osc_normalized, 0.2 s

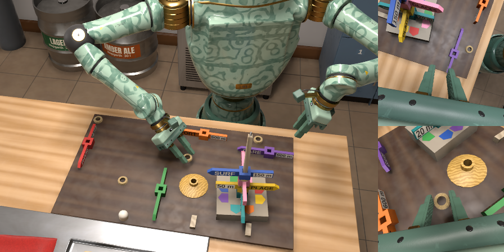R 427 -231 827, 44 55 -71, 78 -62 0, 31. L 483 93 980, -5 -34 -94, -99 15 0, 24. Base. Camera 1270 -294 1890, -67 6 -74, 9 100 -1

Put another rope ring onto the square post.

[0.051, 0.051, 0.229, 0.000, -0.002, -0.022, 0.59, 0.000, 0.000, 0.000, 0.000, 0.000, 0.000, 0.57, 0.000, 0.000, 0.000]
